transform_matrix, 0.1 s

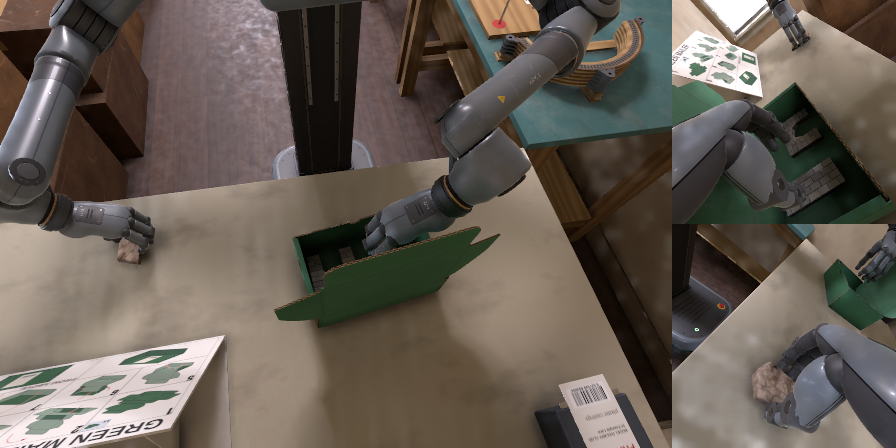R 415 -481 818, 0 -1 -100, 10 99 -1, 40, tips 16 17 123, 26 74 124, 6 73 124, -15 71 121. L 563 18 913, -1 -1 -100, -11 99 -1, 54, tips 17 -11 124, 27 -82 125, 6 -82 125, -16 -82 121. Base. Camera 827 -145 1520, -45 10 -89, 20 98 1
right matrix: -0.995 0.104 0.005 0.415 0.104 0.995 -0.008 -0.481 -0.006 -0.008 -1.000 0.818; gripper: 0.040; thumb: 0.016 0.017 0.123; index: 0.026 0.074 0.124; middle: 0.006 0.073 0.124; ring: -0.015 0.071 0.121
left matrix: -0.994 -0.107 -0.009 0.563 -0.107 0.994 -0.006 0.018 0.009 -0.005 -1.000 0.913; gripper: 0.054; thumb: 0.017 -0.011 0.124; index: 0.027 -0.082 0.125; middle: 0.006 -0.082 0.125; ring: -0.016 -0.082 0.121
base: 0.000 0.000 0.000

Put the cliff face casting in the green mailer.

right matrix: -0.995 0.104 0.005 0.415 0.104 0.995 -0.009 -0.481 -0.006 -0.008 -1.000 0.840; gripper: 0.025; thumb: 0.017 0.033 0.120; index: 0.025 0.064 0.123; middle: 0.006 0.068 0.123; ring: -0.015 0.069 0.121
left matrix: -0.994 -0.108 -0.008 0.563 -0.107 0.994 -0.006 0.018 0.008 -0.005 -1.000 0.913; thumb: 0.017 -0.012 0.124; index: 0.027 -0.081 0.125
